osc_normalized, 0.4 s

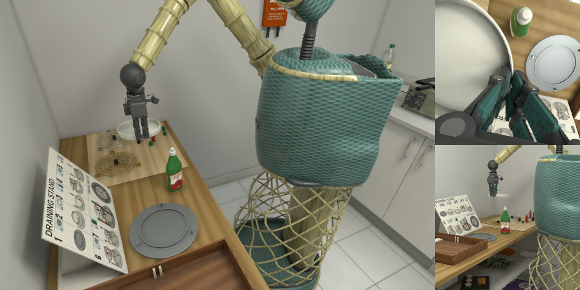R 667 48 316, 0 0 -100, -31 95 0, 7. Base. Camera 443 948 845, -7 -84 -55, -100 7 2

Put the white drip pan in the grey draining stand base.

[-0.087, 0.501, 0.266, -0.002, 0.002, 0.121, 0.99, 0.000, 0.000, 0.000]
